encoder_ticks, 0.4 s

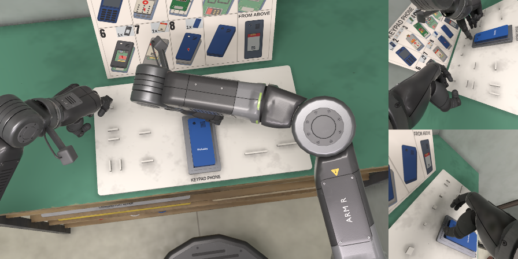R joints 118 -3 -107 70 99 -116 158, 517 -24 54, 0 -3 -100, -2 -100 3, 54, tips 15 12 125, 24 81 125, 7 81 125, -10 40 66, -22 39 60. L joints 78 56 -44 106 88 -82 -6, 512 231 84, -1 0 -100, -64 76 1, 13, tips 18 -27 107, 17 -67 108, 7 -43 74, -10 -40 66, -21 -39 59. Torso joints 171. Base. Camera 211 44 892, 30 -3 -95, -13 -99 -1
3391,2014,828,2847,3173,732,3841,54,15,12,125,24,81,125,7,81,125,-10,40,66,-22,39,60,2933,2684,1542,3252,3050,1115,1983,13,18,-27,107,17,-67,108,7,-43,74,-10,-40,66,-21,-39,59,171,0,0,2048

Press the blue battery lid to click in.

3401,2013,824,2886,3202,739,3881,41,15,21,124,24,74,126,6,74,125,-10,40,65,-21,39,59,2930,2684,1541,3251,3049,1117,1982,13,18,-27,107,17,-67,108,7,-43,74,-10,-40,65,-21,-39,59,172,0,0,2048
